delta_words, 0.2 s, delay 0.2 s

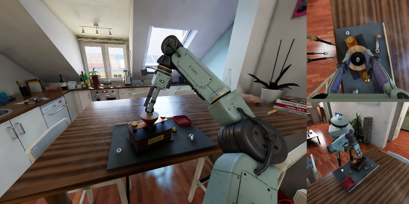R -16 163 422, -36 93 -4, -10 0 99, 37. Base. Head 13 19. Camera 352, 0 33 95, 100 0 0

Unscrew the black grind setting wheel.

R up 5 near 1 cw 5 open 12 B500500500
